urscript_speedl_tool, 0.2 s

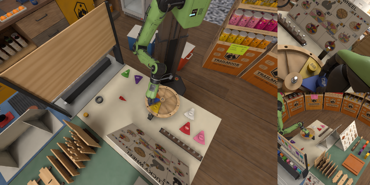R 47 770 348, -1 100 0, -41 0 -91, 22, tips 15 27 124, 24 64 125, 6 65 125, -10 43 56. Base. Camera 849, -6 89 46, 100 6 0

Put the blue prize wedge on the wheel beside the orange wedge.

speedl(in_tool([0.000, 0.004, 0.043, 0.02, 0.03, -0.01]), a=5)
rq_move(234)
set_thumb([0.000, 0.000, 0.000])
set_index([0.000, -0.005, -0.002])
set_middle([0.000, 0.000, 0.000])
set_ring([0.000, 0.007, -0.003])
set_base([0.000, 0.000, 0.00])
